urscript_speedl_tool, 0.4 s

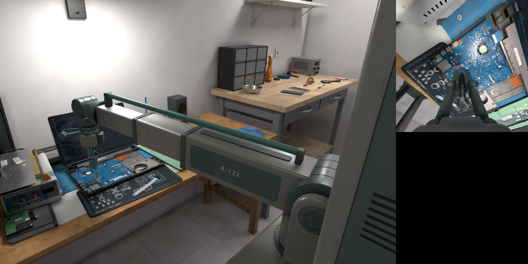R -397 485 850, -4 100 1, -19 -2 98, 9. Base. Camera 576, 0 38 92, 100 -1 0

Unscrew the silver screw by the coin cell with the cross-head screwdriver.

speedl(in_tool([-0.002, 0.004, 0.000, -0.03, -0.01, 0.97]), a=5)
rq_move(254)
set_base([0.000, 0.000, 0.000])
